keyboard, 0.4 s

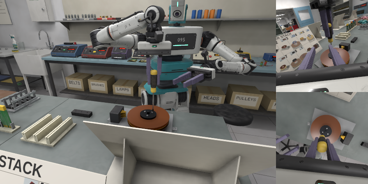R 66 235 631, 2 100 -1, -100 2 6, 29. L 191 253 655, -82 16 -55, -54 10 84, 52. Base. Camera 463, 0 41 91, 100 1 0

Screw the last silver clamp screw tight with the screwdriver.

R> d1 f2 e24 x9
